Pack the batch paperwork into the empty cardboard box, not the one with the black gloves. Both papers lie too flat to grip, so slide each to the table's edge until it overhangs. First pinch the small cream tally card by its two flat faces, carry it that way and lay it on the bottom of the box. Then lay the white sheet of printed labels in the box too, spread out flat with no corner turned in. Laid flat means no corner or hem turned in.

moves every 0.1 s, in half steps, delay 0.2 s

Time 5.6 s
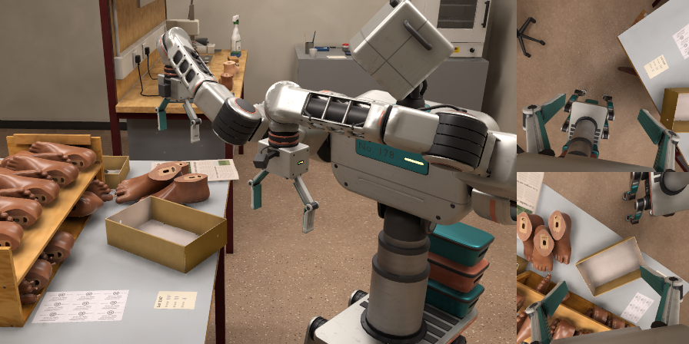C522 R442630636500600500570500428144e486600573 L513641524500600500430500571144e586580482

hold
R500502500 L500498500
L500492500
Re503502501 L500484500e506478508
L501476502e509470511
R500500500e506500504 L501470502e512458517
Re505502502 L503468503498500501500e511458515
Re506502504 L499464498e512454517
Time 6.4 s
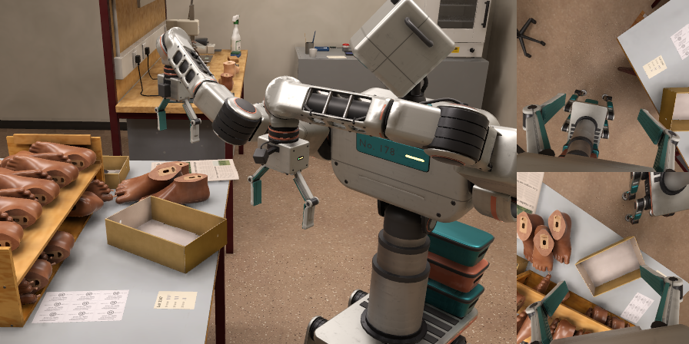C522 R442630636500600500570500428144e487599573 L513638524500600500430500571144e587577483

Re508500503 L500460500e510450518
Re509500505 L500454500e509446516
Re509498505 L500452500e509444516
Re508500503 L499450498e508444514
Re506500504 L499450498502500499500e506444513
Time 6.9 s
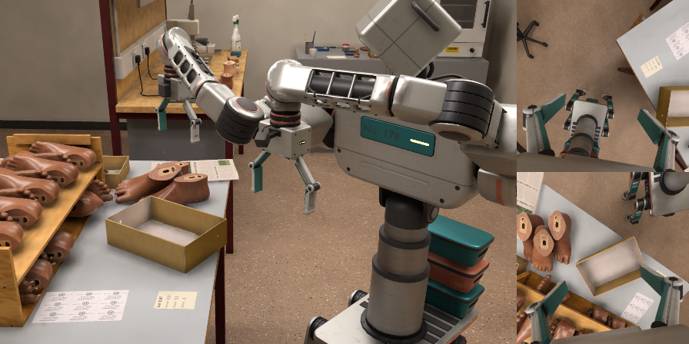C522 R442630636500600500570500428144e488599574 L513629524499600499430500572144e589567487

R500502500e506500504 L499448498e505444511
Re506498504 L498446501e504442509
Re506498504 L500446500e503444507
R500500500e505498502 L500450500e502446506
Re505498502 L499452498e502448504
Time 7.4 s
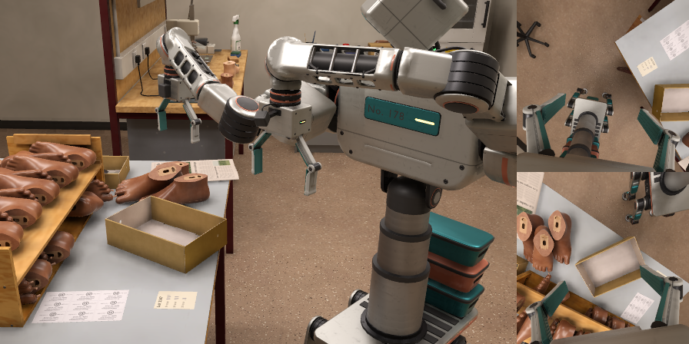C522 R442631636500600500570500428144e490599575 L513618524500600500430500572144e590555489

Re505498502 L499456498e499450503
Re503498503 L500458500e498454501
Re503498503 L500464500e498460501
Re503500503 L500470500e500468500
R500498500e503498501 L500476500e500474500
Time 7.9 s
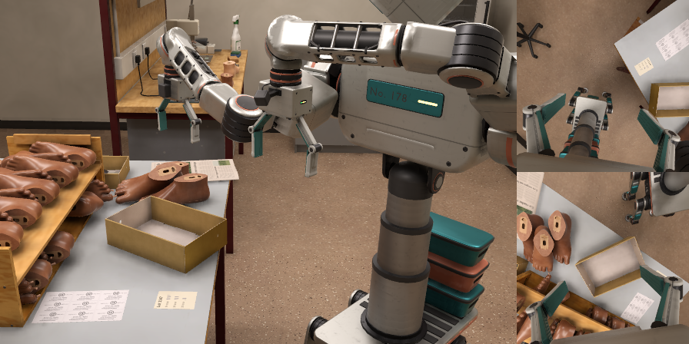C522 R442631636500600500570500428144e491599575 L513608524500600500430500572144e590544490

L500482500e500480500
L500488500
hold
hold
hold
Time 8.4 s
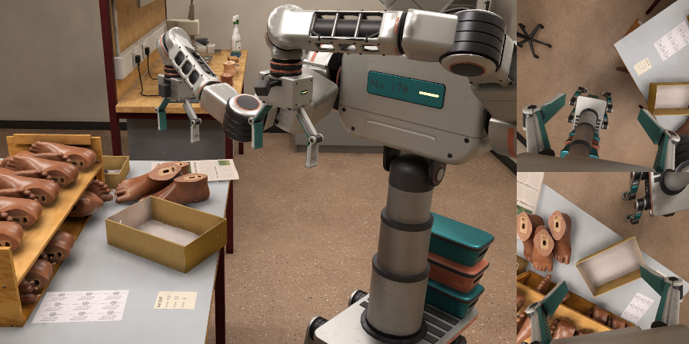C522 R442630636500600500570500428144e491598576 L513604524500600500430500572144e590539490

R490498491500500500460 L520498480
R480500480500500500460e504486494 L543498459
R466500467500500500460e507484491 L573498431
R460498458500500500460e505476491 L592500415
R455498456500500500460e502480495 L601500406
R453498457500500500460e504486494 L600500409
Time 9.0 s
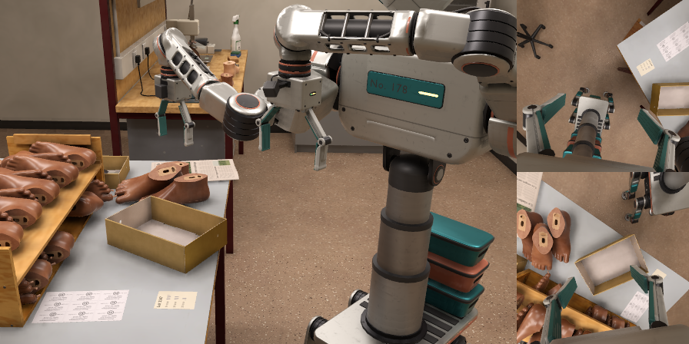C522 R439631633501600500570500428104e492597575 L519604519499600500430500572144e596538484

R460500463501500502460e503494497 L588500421
R468500470501500502460 L570500435
R481500482499500503464 L543500459
R490500491
hold
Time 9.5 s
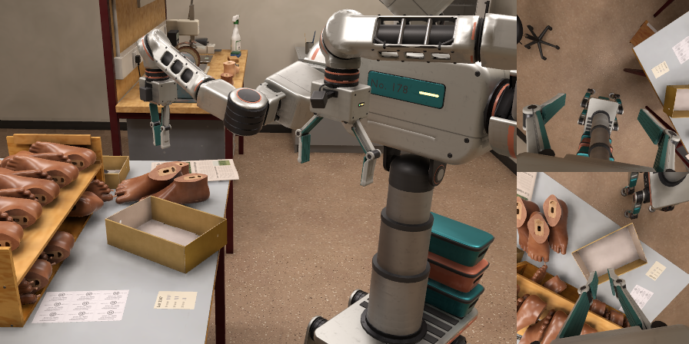C522 R431630624501600501570500428010e492594574 L538604501499600500430499572144e617537470

hold
hold
hold
L500500500
R500498504502498499500
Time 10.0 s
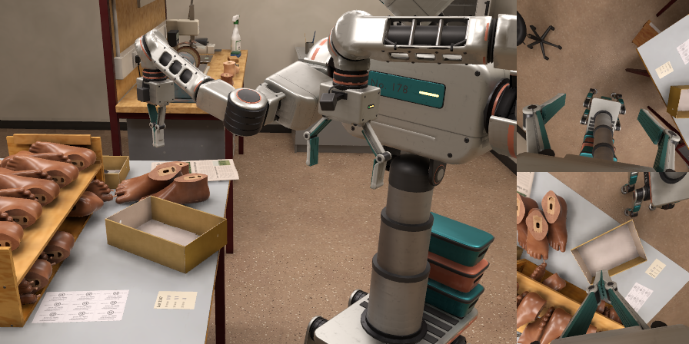C522 R429630623500600500570500428000e492594575 L541604499500600500430500572144e620537469

R498494510504496500500
R495488519508492503500e494512507
R492482527511490506500e493520509
R490476537516486506500e490524513
R489470544520482506500e489528516
R489464550523478508500e488532518
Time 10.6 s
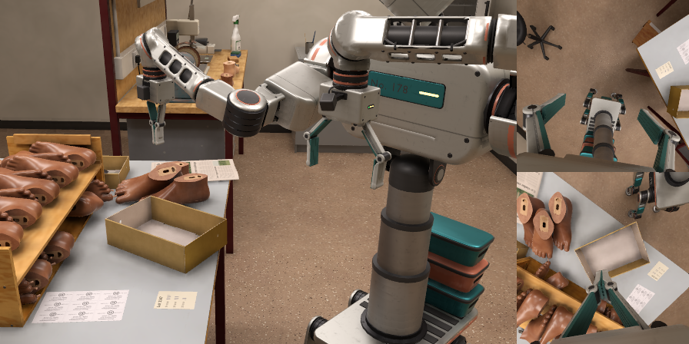C522 R429629626498600504572504431000e491596575 L541604499500600500430500572144e620537469

R489456555527474508500e486540523
R489450555533470505500e484546529
R489442555539466505500e485548531
R488436553543462503500e485552535 L500500500
R491428550546460502500e485554537
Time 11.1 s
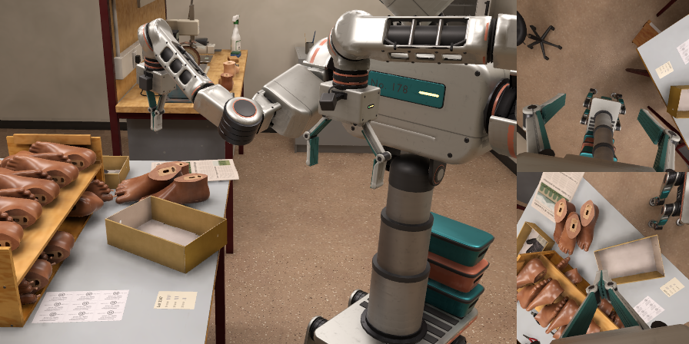C522 R426621636491598520582519446000e488602580 L541604499500600500430500572144e620537469

R493424540551456497500e487558540
R491424526557454495500e489562544
R486432497559454494500e498570545
R473454457556454498500e507580543
R457492401546454506500e525590537
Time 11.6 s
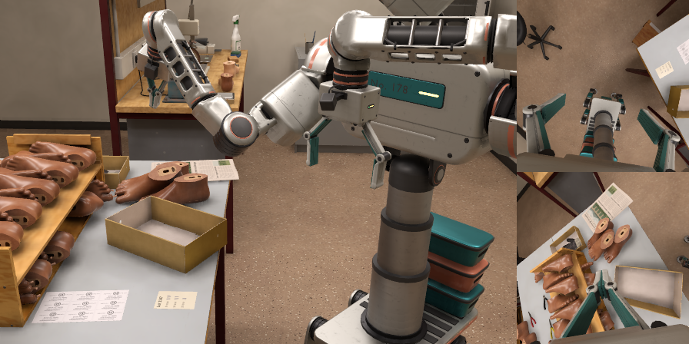C522 R424608645481588545592532477000e485614587 L541604499500600500430500572144e620537469

R450542343535450511500e544602531
R455594295523446512500e562610528
R474636269514442507500e571610528
R497652262510432498500
R512638275513420486500
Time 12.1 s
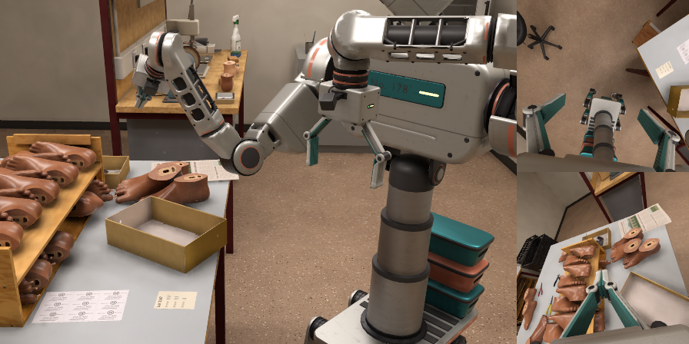C522 R416606624457565562590535525000e491633595 L541604499500600500430500572144e620537469

R514598300525408478500
R509558328537400475500e490520543
R506532352548396475500e472504545
R508524368554394474500e462494547
R516528382560396476500e459490546
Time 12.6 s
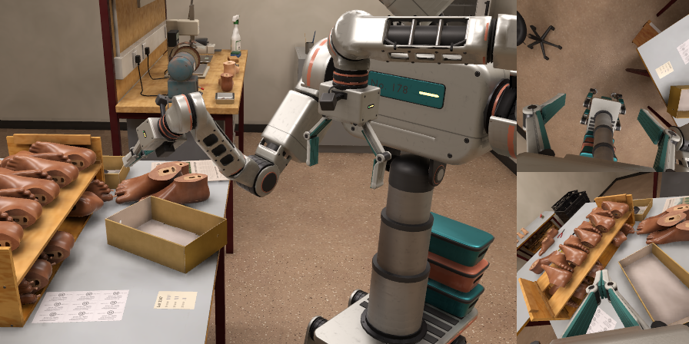C522 R418630579432562540563520575000e499647602 L541604499500600500430500572144e620537469

R526538393562400477500e459488546
R533552405564406477500e461488545
R539562420562410477500e464486544
R543570433562416477500e466486543
R548576449558420479500e471486543
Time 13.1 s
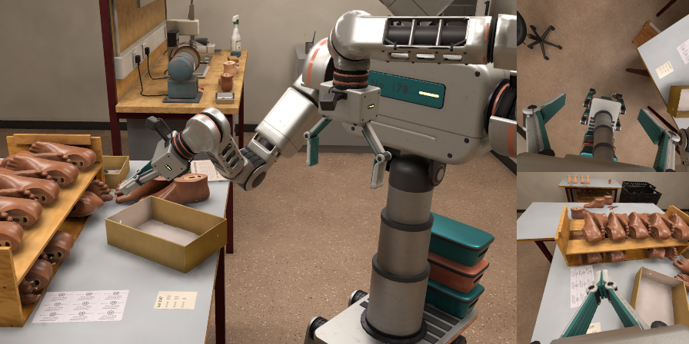C522 R422638554423562514496473596000e491646611 L541604499500600500430500572144e620537469

R549580461556426478500e472488541
R548580475551432478500e475488537
R546578486548438479500e478488534
R546576495544444481500e481490532
R542572501540450481500e484490529
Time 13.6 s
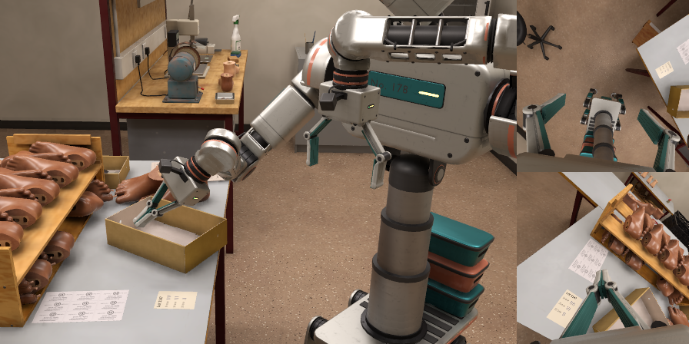C522 R433655543429570501443442558000e485643619 L541604499500600500430500572144e620537469

R540566507536458482500e486492523
R533556510530466483500e487492521
R529546511524472485500e490494517
R522536510519478488500e493494514
R517526508514484492500e496496511
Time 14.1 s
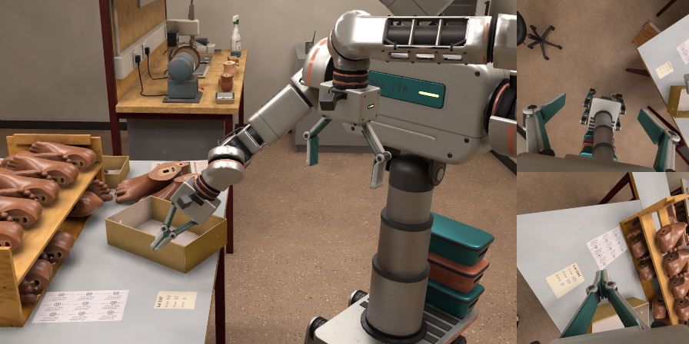C522 R441670544438579500422439516000e482641625 L541604499500600500430500572144e620537469

R511516504e498498505
R505508502504496498500
hold
hold
R498504501
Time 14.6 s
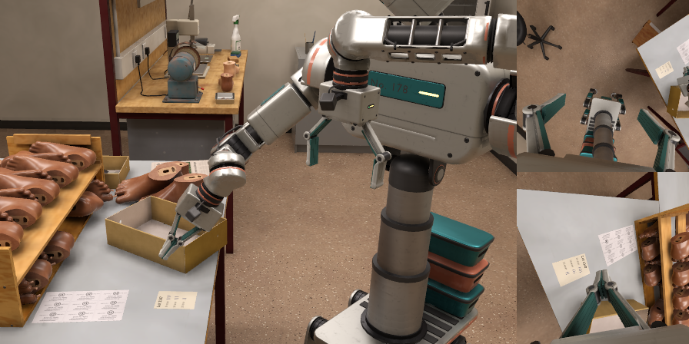C522 R445675545442582501418442501000e481641627 L541604499500600500430500572144e620537469

R498524501
R498550501
R497584499
R497606499
R499616498e553554506
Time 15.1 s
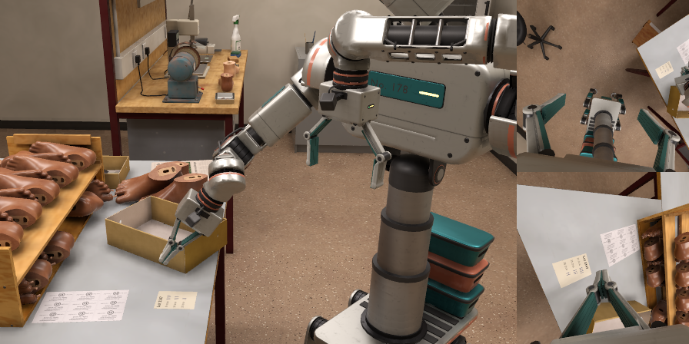C522 R444680546443582501418443501000e482643627 L541604499500600500430500572144e620537469

R499610498
R498588501
R500566500
R500546500
R502536499
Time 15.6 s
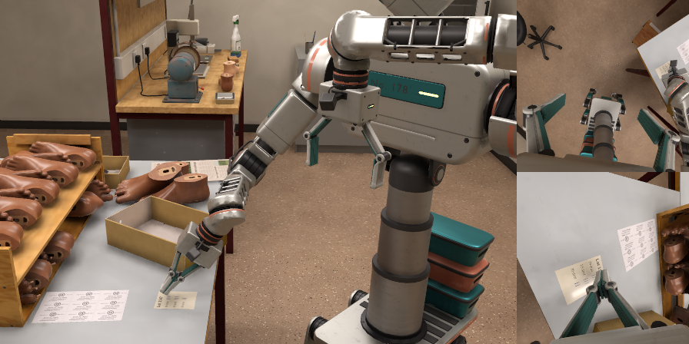C522 R444702545443582501418442501000e492653628 L541604499500600500430500572144e620537469

R502524499
hold
hold
hold
R520514500
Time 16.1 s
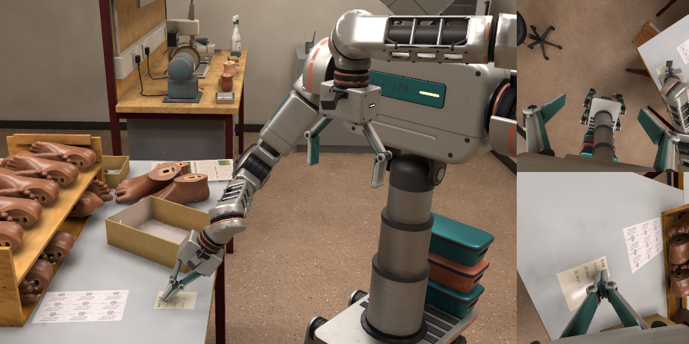C522 R444706545442581501419442502000e495655628 L541604499500600500430500572144e620537469

R541514500
R563512499
R574512499500498496500
R574512501
R574512499e510506502
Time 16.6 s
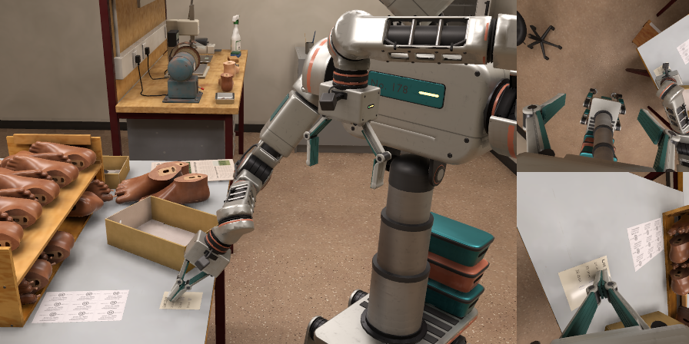C522 R450706545441581500419441501000e497656628 L541604499500600500430500572144e620537469

R572510499
R565508500
R550492500501500497500
R538478501501500502511
R533474501501502517500
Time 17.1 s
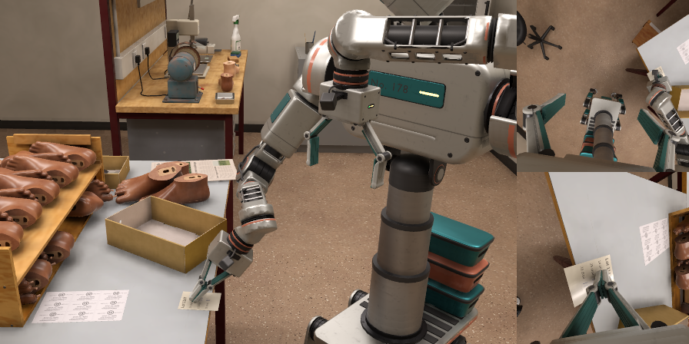C522 R462706545441581500419441501000e498658629 L541604499500600500430500572144e620537469

R539480499503502532521
R551492497503502542500
R556498498503500547511
R558500497501500548500
R556502498500500546505e547524473
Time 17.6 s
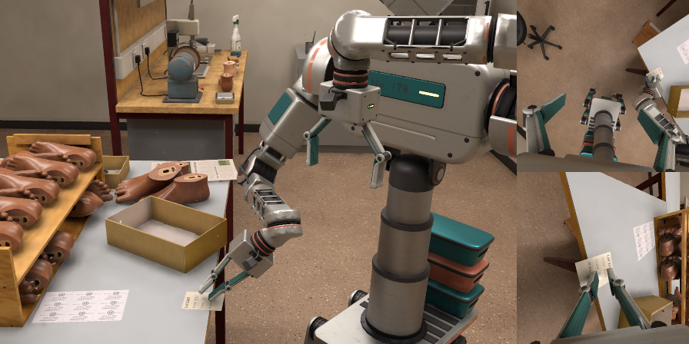C522 R471702545431572501428431501021e499658627 L541604499500600500430500572144e620537469

R551500497500500539500e561532480
R540500498501500532500e566534491
R523498499e551526497
R511500500e528514499
hold
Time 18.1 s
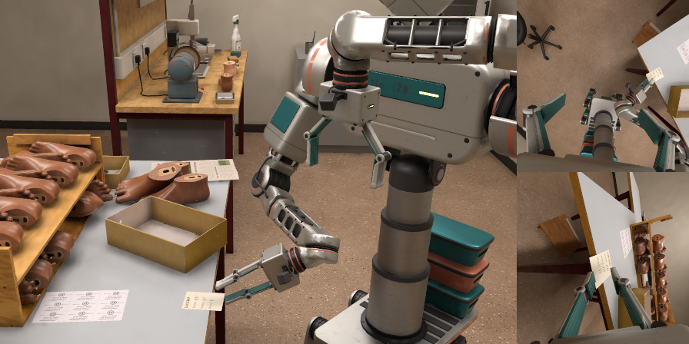C522 R482702545411546501454411501036e509663623 L541604499500600500430500572144e620537469

hold
hold
R502506499500502511500e523508497
R506512498501502522500e544516492
R511522495503504532500e558518479
R513526494502504540500
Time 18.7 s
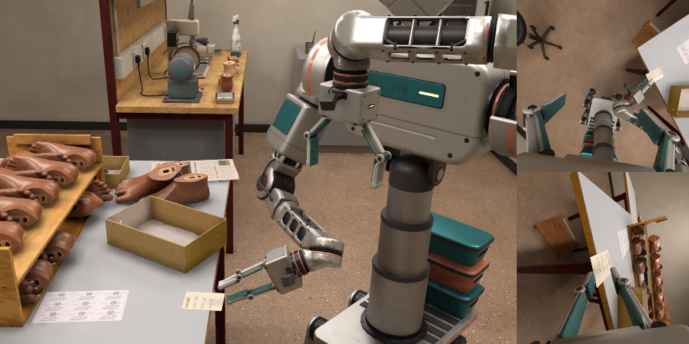C522 R483702545410543501457410501036e513665623 L541604499500600500430500572144e620537469

R511528495502506545500
R505526496502506545500
R491520495501504539500
R475516498502502530500
R457510501502500521500
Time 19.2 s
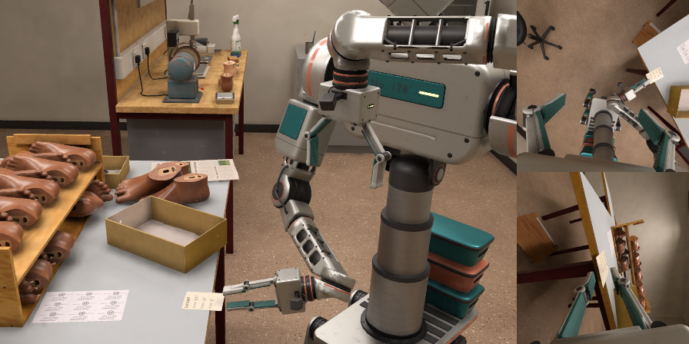C522 R485708544401516506484401501036e526667615 L541604499500600500430500572144e620537469

R450506504501500513500
R460502504
R477502503
hold
R498500501500500500464
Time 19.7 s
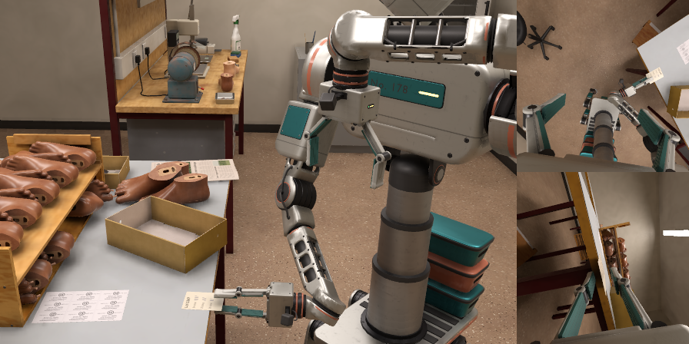C522 R478710544400500507500400500036e527665609 L541604499500600500430500572144e620537469

R500500500
hold
hold
hold
hold
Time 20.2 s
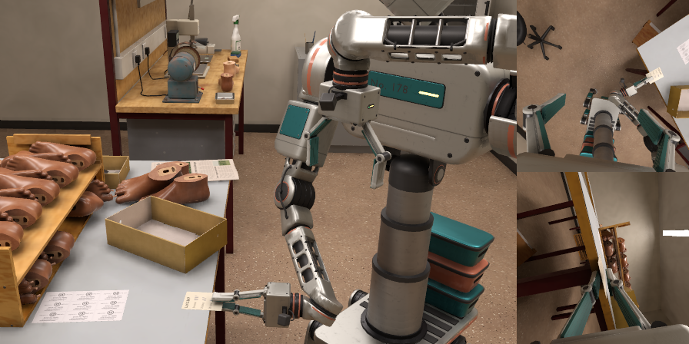C522 R477710544400500507500400500002e526665609 L541604499500600500430500572144e620537469

hold
hold
R498474501499500498500
R496446500501500497500e468502531
R491410500500500496500e469510550
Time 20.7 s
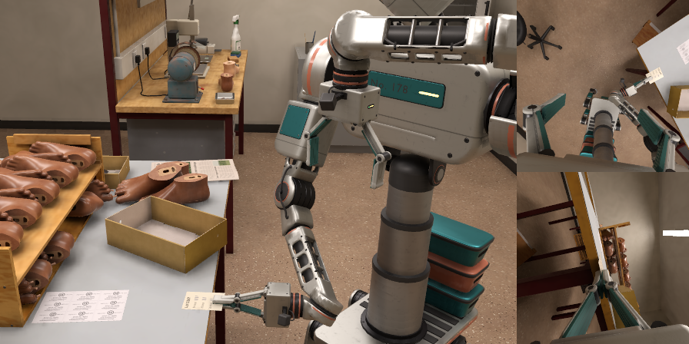C522 R477710544400500507500400500000e526665609 L541604499500600500430500572144e620537469

R487388501500500496500e483514555
R485372505e493514553
R482366510499502498500e492510547
R471378528498504496500
R458396553496510491500
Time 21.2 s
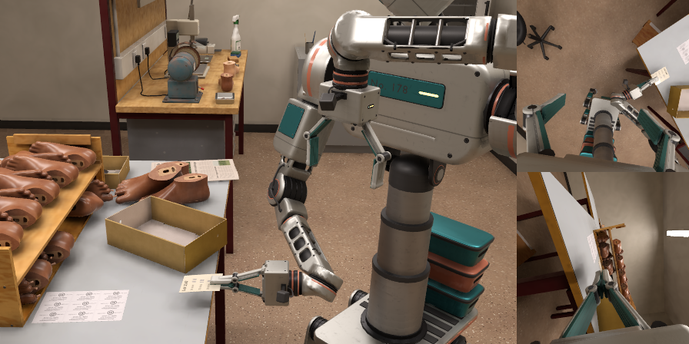C522 R476695544400504506496400500000e522667619 L541604499500600500430500572144e620537469

R444430581496516486500
R434458600495520483500
R430484611494522481500
R430494615494522481500e492504571
R430498615494522481500e491500569
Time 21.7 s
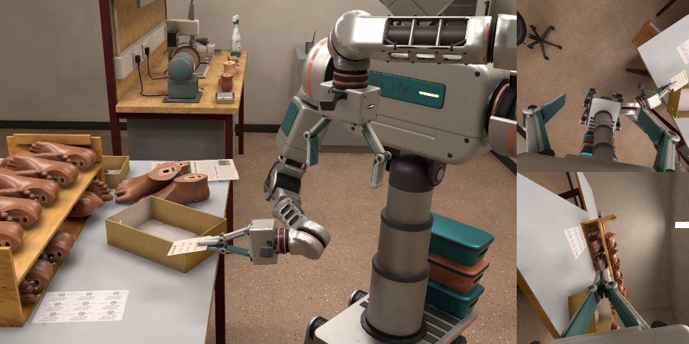C522 R466673555402513512487401503000e518669630 L541604499500600500430500572144e620537469

R431500617494522481500e484496568
R430498615494522481500e488494564
R430498615493522479500e493496560
R430498615493520479500e492492558
R432496614491520480500e478484560
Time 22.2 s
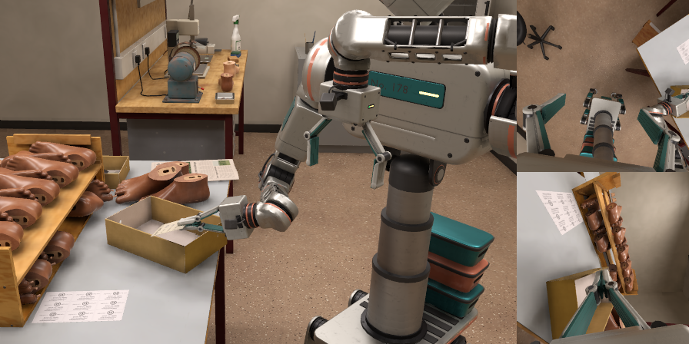C522 R451672579408528526474404511000e514668645 L541604499500600500430500572144e620537469

R432498614491520480500e467476560
R432498614493522479500e476480550
R432498614493522479500e487486540
R434498609494520481500
R443498594495518483500
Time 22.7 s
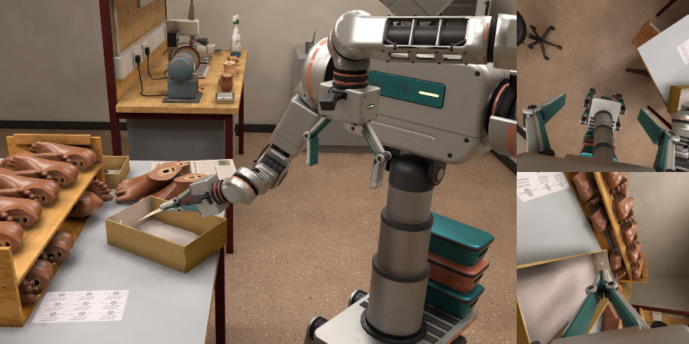C522 R435672603418543537462410520000e510665658 L541604499500600500430500572144e620537469

R455498576496514486500
R472500547
hold
hold
hold
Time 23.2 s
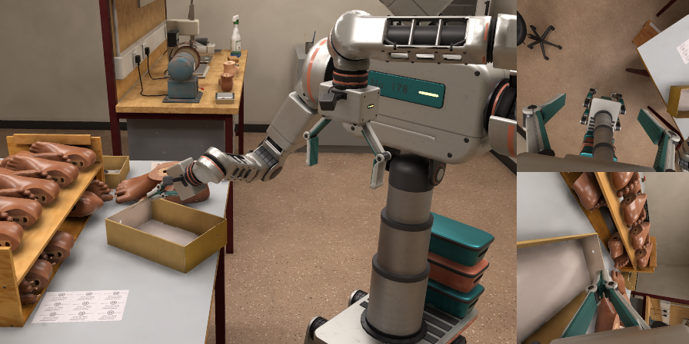C522 R424671622429554545454416529000e506662664 L541604499500600500430500572144e620537469

hold
R500524500499500498500
R500550500
R500584500498500496500
R500602500497500497500
